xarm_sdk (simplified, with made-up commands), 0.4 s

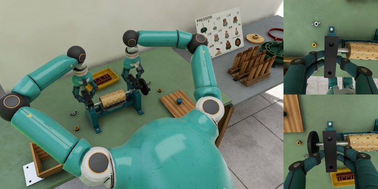R 490 -107 181, 0 -1 -100, 0 100 -1, 22, tips 0 -20 145, 12 19 147, -12 19 146. L 492 136 180, 0 0 -100, -2 -100 0, 22, tips 0 19 145, 12 -20 147, -12 -20 146. Base. Camera -283 274 921, 62 -35 -70, -49 -87 -1
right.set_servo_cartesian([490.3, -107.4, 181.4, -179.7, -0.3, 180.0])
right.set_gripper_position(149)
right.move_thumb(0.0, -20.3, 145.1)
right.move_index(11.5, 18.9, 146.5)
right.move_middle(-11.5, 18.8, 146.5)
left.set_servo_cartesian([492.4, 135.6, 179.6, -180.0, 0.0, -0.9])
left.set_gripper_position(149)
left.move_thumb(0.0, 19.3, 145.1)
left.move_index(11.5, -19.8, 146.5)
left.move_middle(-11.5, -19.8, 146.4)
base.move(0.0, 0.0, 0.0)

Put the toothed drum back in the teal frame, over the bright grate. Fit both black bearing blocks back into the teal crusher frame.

right.set_servo_cartesian([490.7, -107.4, 176.7, -179.7, -0.3, 180.0])
right.set_gripper_position(47)
right.move_thumb(0.0, 2.8, 134.5)
right.move_index(11.5, -0.3, 139.1)
right.move_middle(-11.5, 0.8, 138.5)
left.set_servo_cartesian([492.9, 135.5, 174.8, -179.9, 0.0, -0.9])
left.set_gripper_position(48)
left.move_thumb(0.0, -3.4, 135.2)
left.move_index(11.5, -0.4, 139.2)
left.move_middle(-11.5, -2.1, 140.1)
